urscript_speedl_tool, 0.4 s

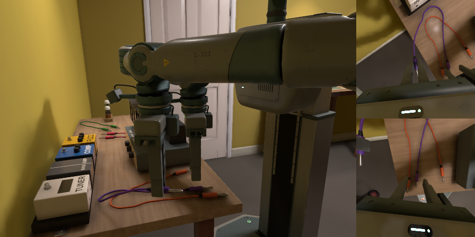R 37 310 600, 1 100 0, -1 0 100, 51. L -49 276 460, -1 100 0, 13 0 99, 13. Base. Camera 377, -1 26 96, 100 3 0

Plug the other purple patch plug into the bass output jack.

speedl(in_tool([0.004, 0.010, 0.073, -0.02, 0.02, -0.15]), a=5) # right
rq_move(190) # right
speedl(in_tool([0.000, 0.000, 0.000, 0.00, 0.00, 0.00]), a=5) # left
rq_move(255) # left
set_base([0.000, 0.000, 0.000])
